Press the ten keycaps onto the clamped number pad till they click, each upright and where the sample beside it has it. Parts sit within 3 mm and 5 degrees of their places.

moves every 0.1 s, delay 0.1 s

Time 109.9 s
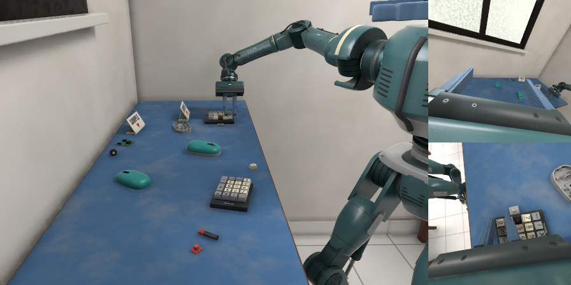C523 R512600568501582442400499497023e577527578 L555503387407508536536496593110e632562336

R500493500
hold
R500498500
hold
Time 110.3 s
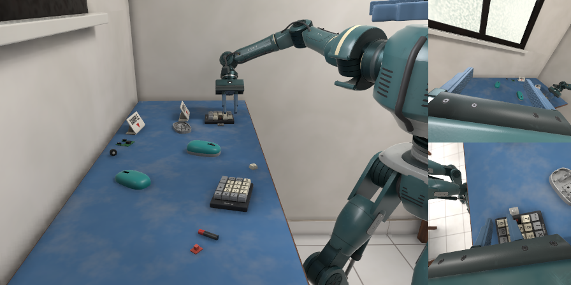C523 R512598568500582442400499497030e578527578 L556503387407508536536496593110e632562336

hold
R500501500500500500469
R500502499
R500503499
R500503499
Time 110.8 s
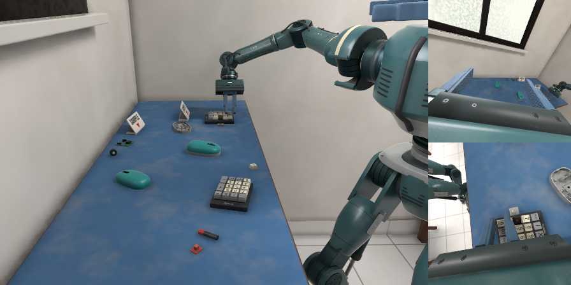C523 R512599567501582442400499497016e578527578 L555503387407508536536496593110e632562336

R500504500
R500505500
R500505500
R500504500
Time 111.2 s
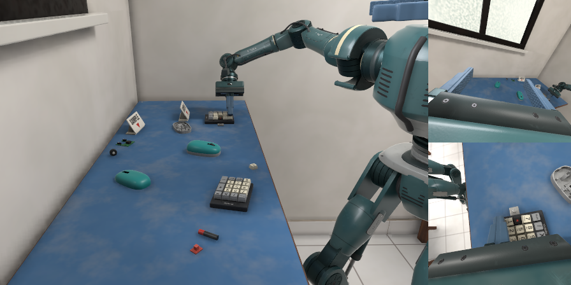C523 R512600567500582442400499497000e577527578 L556503387407508536536496593110e632562336

R500504500
hold
hold
R499497498500500500536
R499488494501501500500
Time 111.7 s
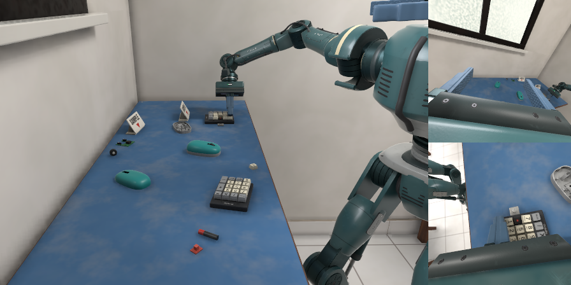C523 R512600567500582442400498497000e577527577 L556503387407508536536496593110e632562336

R497476482501504500500
R495469469502508500500
R492473453503511500500
R491482441503514499500
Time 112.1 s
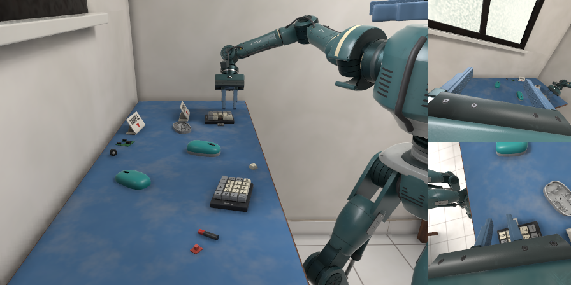C523 R510590558496583444400498506034e582523578 L556503387407508536536496593110e632562336

R492491435504517499500e507489499
R495497434504519499500e499488497
R499499434504520499500e493485495
R503501435504521498500
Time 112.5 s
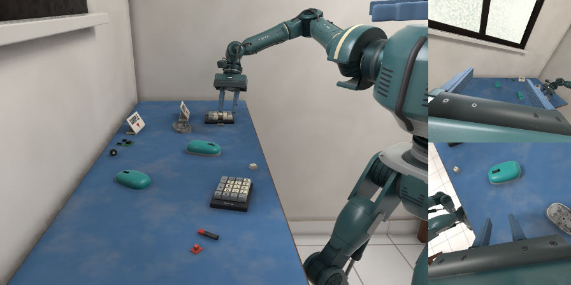C523 R507587530484586452405499530036e584517577 L555503387407508536536496593110e632562336

R506500440503520498500
R509500446503519498500
R512501448503517498500
R515501447503517497500
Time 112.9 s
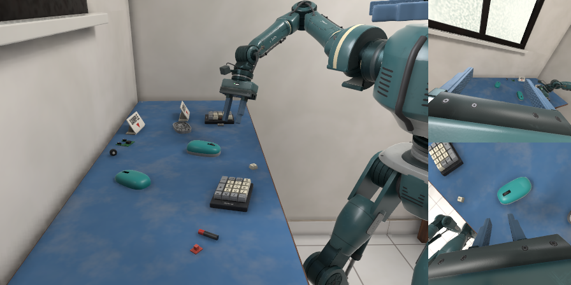C523 R510587505474590464417499555036e576511573 L555503387407508536536496593110e632562336

R516501449503516497500
R515502457502514499500
R514503465501511499500
R513503468500509499500
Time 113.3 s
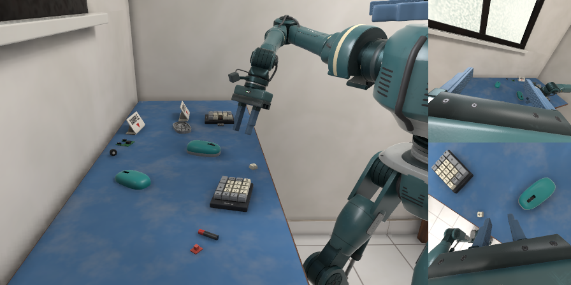C523 R517588485470592473430498571036e560523570 L555503387407508536536496593110e632562336

R513511468501509499500e467581471
R513525469501509499500e474575464
R511531475501508499500e484555468
R507528487501505499500
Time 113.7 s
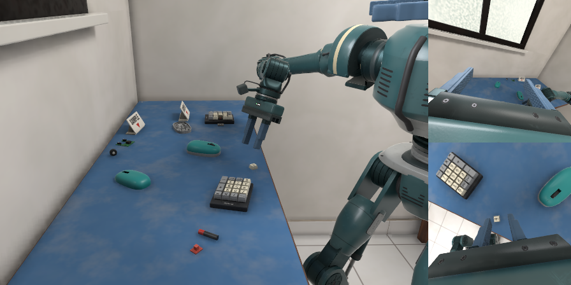C523 R522595472469592478440499580036e547555559 L555503387407508536536496593110e632562336

R502517495
R501508499
hold
hold
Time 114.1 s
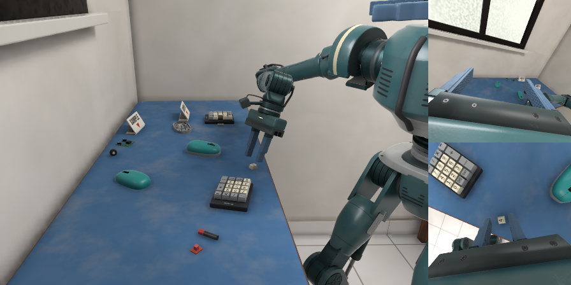C523 R523602469469593479443499582036e546564554 L555503387407508536536496593110e632562336

hold
R498505500500503499497
R496511500500505498496
R497512500500504499500
R499509500500502500497
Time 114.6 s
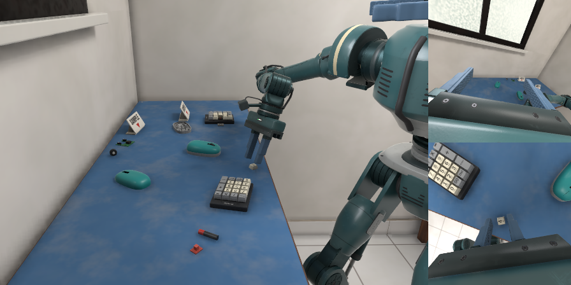C523 R523604470469593481446500584032e546565554 L555503387407508536536496593110e632562336

R500506500
R500504500500500500497
hold
R500500500500500500497
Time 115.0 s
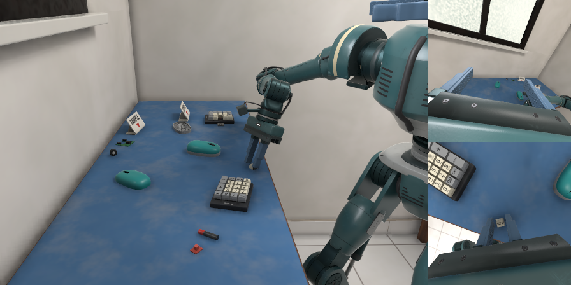C523 R522607470469593481447499585026e547566554 L555503387407508536536496593110e632562336

hold
R500500500500500500497
hold
R500500500500500500497
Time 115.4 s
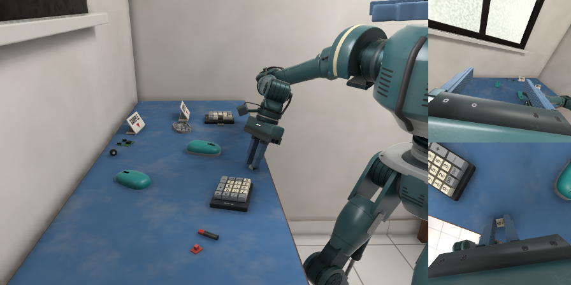C523 R522607470469593481447499585020e547566554 L555503387407508536536496593110e632562336

hold
R500500500500500500497
hold
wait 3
R500493500
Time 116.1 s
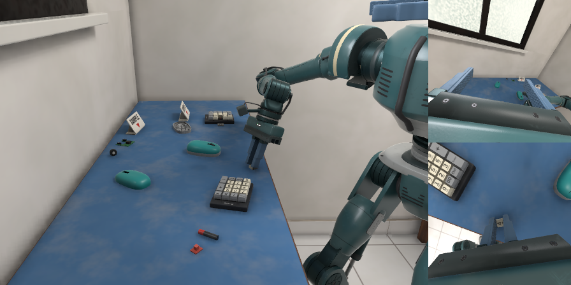C523 R522607470469593481447499585016e547566554 L555503387407508536536496593110e632562336

R499484502500501500500
R495471507500507500500
R491462514500515500500
R483463529500523500500
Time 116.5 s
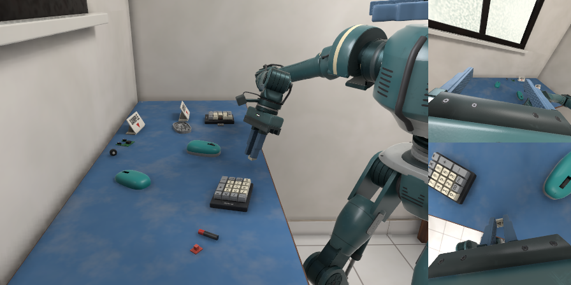C523 R521598472468593483453500588016e545564554 L555503387407508536536496593110e632562336

R477472542500528500500
R475485549500530500500
R475495550501530500500
R478499548501530500500
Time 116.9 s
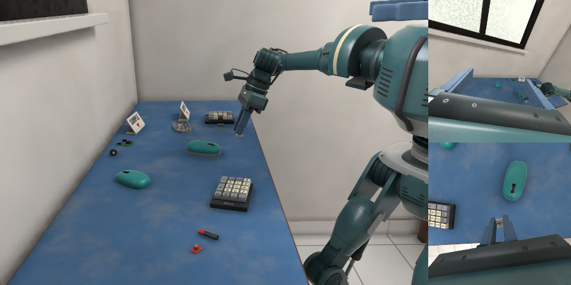C523 R513588487464593495487500599016e548551562 L555503387407508536536496593110e632562336

R481500546500531500500
R483500546500531500500
R486500546500531500500
R489500546500531500500
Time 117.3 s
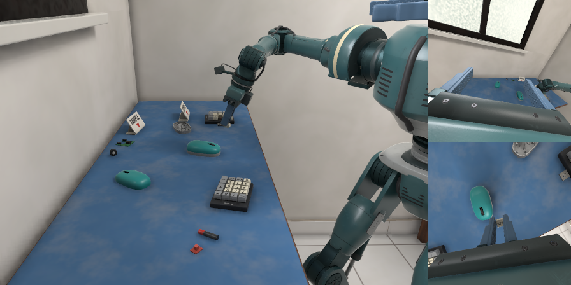C523 R504588507465593511532500595016e555532568 L556503387407508536536496593110e632562336

R491499546501531500500e511478503
R493499547501530500500e511483503
R495500548500530500500
R498500550500531500500
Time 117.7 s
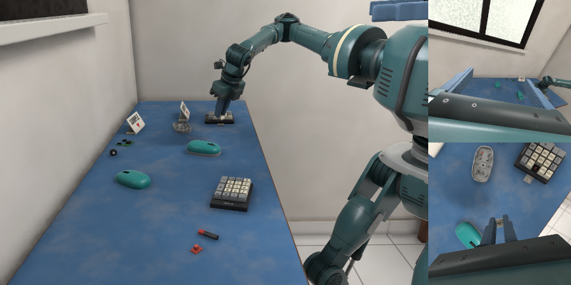C523 R500587529475593527574500567016e561521570 L555503387407508536536496593110e632562336

R500500553501531500500
R502503557501530500500
R504508559500529500500
R505514554500525500500
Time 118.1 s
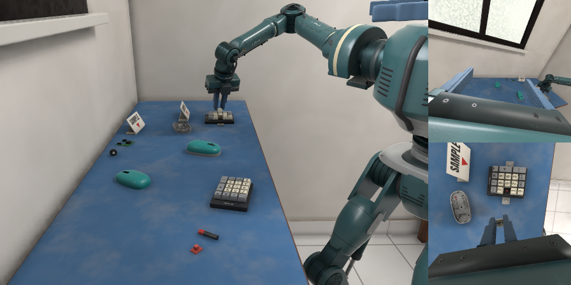C523 R500588550488593534595501532016e566513570 L555503387407508536536496593110e632562336

R505518545501519500500
R503518529501511500500
R502515514500505500500
R501509504500502500500
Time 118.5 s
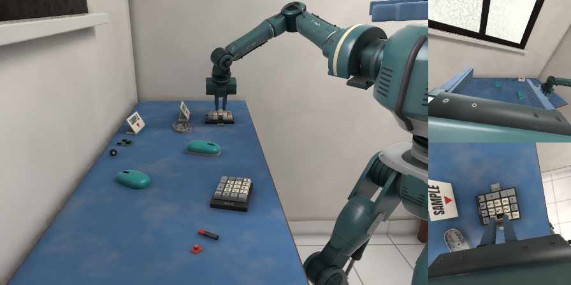C523 R502594569498593536600501503016e567512570 L555503387407508536536496593110e632562336

hold
hold
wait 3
R499500499
hold
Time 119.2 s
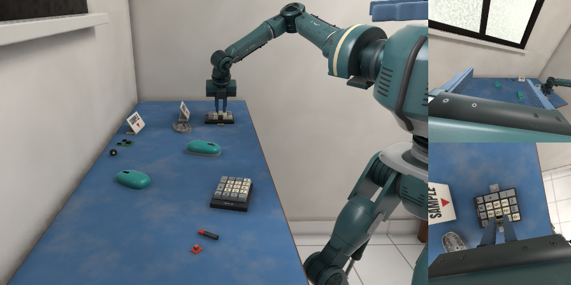C523 R502597570499593536600501502016e567513570 L555503387407508536536496593110e632562336

hold
hold
R500503502
R500505504
R500507504
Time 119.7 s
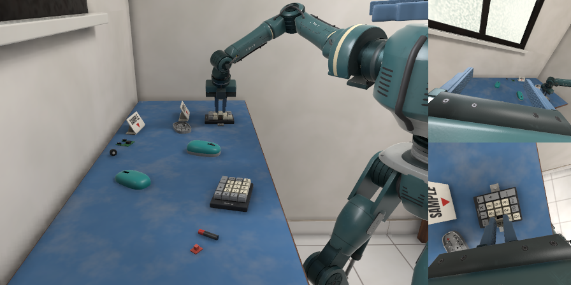C523 R502597570499593536600501502016e566513570 L556503387407508536536496593110e632562336

R500506502
R500505500
R500504500
R500503500
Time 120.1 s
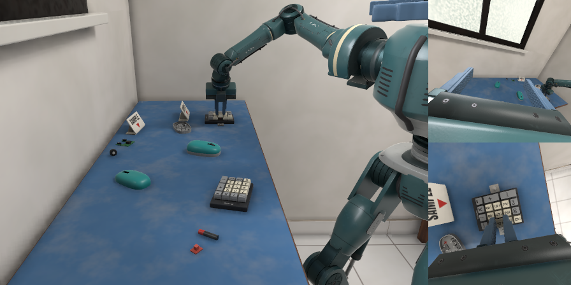C523 R502600571499593536600501502016e566514570 L555503387407508536536496593110e632562336

R500501500500501500507
hold
hold
hold
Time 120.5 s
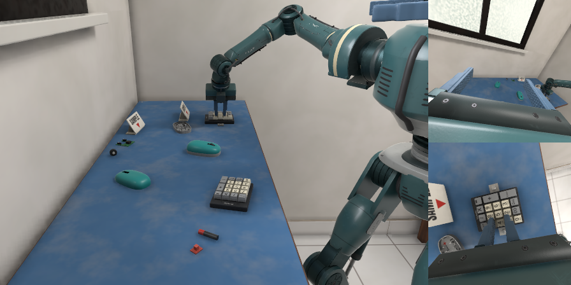C523 R502600571499593536600501501023e566514570 L555503387407508536536496593110e632562336

R500499500500500500507
R500496500
R500493500
hold
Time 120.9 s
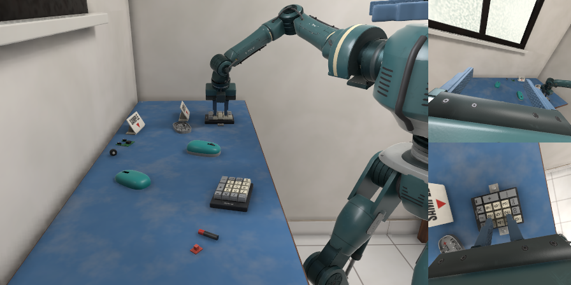C523 R502600571499593536600501501030e566514570 L555503387407508536536496593110e632562336

R500498500
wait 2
R500501501500500500470
R500502502
R500503502
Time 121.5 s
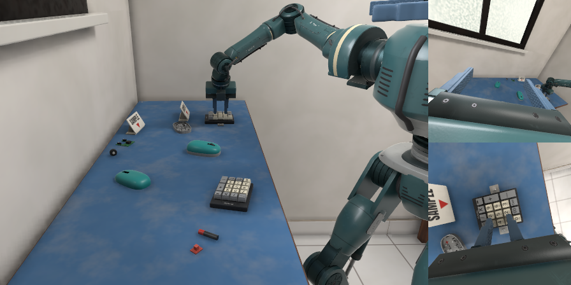C523 R502598571499593536600501501030e566513570 L555503387407508536536496593110e632562336

R500504501
R500504500
R500505500
R500505500
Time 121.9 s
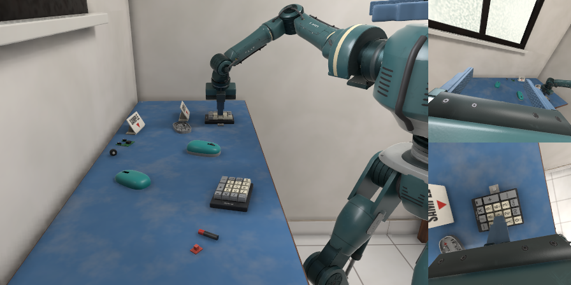C523 R502600571499593536600501501000e566514570 L555503387407508536536496593110e632562336

R500504500
R500504500
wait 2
R500496500500498499540
R500487500500496499540
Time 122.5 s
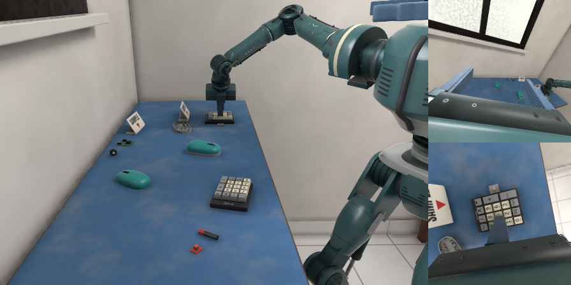C523 R502601571499593537600501501000e565514570 L556503387407508536536496593110e632562336

R500473499502488500540
R502464497503479501540
R504462495503475501540e526475499
R506466493503476501540
